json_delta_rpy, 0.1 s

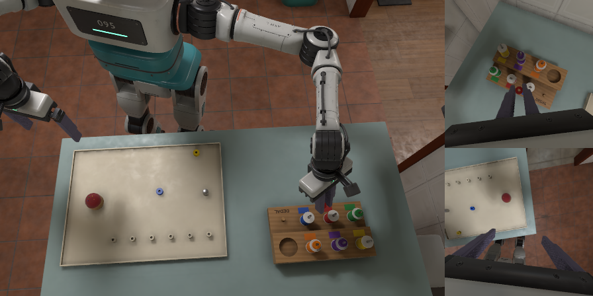R 435 -68 243, 0 0 -100, 0 -100 0, 128. L 424 666 135, 21 26 -94, 78 -63 1, 19. Base. Camera 691 455 1030, -37 -10 -92, -25 97 0

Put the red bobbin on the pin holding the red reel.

{"left": {"position": {"x": 1.1, "y": 13.1, "z": -1.8}, "grip": 0.13}}
